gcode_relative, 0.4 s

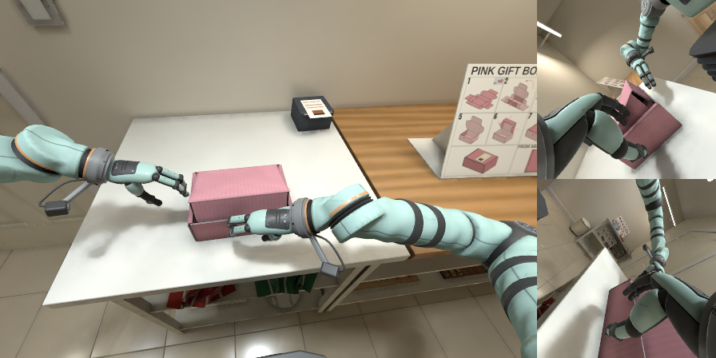R 383 -14 926, 28 33 -90, 14 91 38, 53, tips 12 7 105, 18 72 105, 3 73 105. L 472 143 958, 1 -40 -92, -1 92 -40, 48, tips 13 -6 105, 18 -73 105, 4 -62 106. Base. Head -8 38. Camera 172 -11 1322, 66 -11 -74, -14 -99 3

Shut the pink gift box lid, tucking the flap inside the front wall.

T1 G91 G1 X2.8 Y-67.2 Z0.5 A-11.7 B-7.5 C10.2 S49.2
T1 M100 (thumb) -0.5 -4.0 0.0
T1 M100 (index) 0.0 0.6 0.0
T1 M100 (middle) 0.0 -1.4 0.0
T2 G91 G1 X-15.9 Y-62.6 Z55.9 A-2.1 B-4.5 C0.5 S59.6
T2 M100 (thumb) 0.1 4.0 0.1
T2 M100 (index) 0.0 -4.6 0.0
T2 M100 (middle) -0.5 -8.8 0.1
